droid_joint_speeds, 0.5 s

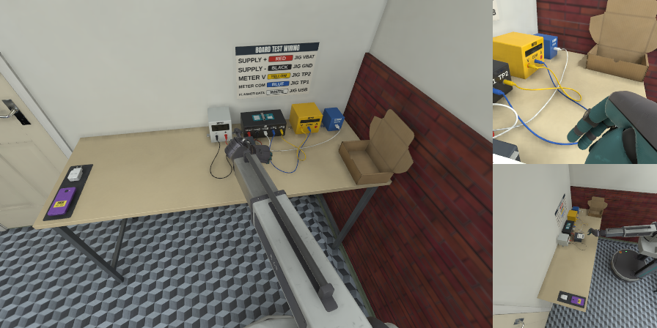R joints -19 82 169 -47 -66 125, 794 116 121, 53 8 -84, 15 -99 0, 41, tips 15 19 122, 21 74 123, 4 75 122, -12 76 120, -28 80 106. Torso joints 688. Base. Head 0 46. Camera 35 172 849, 69 0 -72, 0 -100 0

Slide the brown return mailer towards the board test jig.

[0.40, 0.04, 0.011, 0.22, 0.04, -0.65, 0.67, 0.000, 0.004, 0.000, 0.000, -0.003, 0.000, 0.000, -0.002, 0.000, 0.000, 0.000, 0.000, 0.000, -0.008, 0.002, 0.000, 0.000, 0.000, 0.000, 0.00, 0.00]
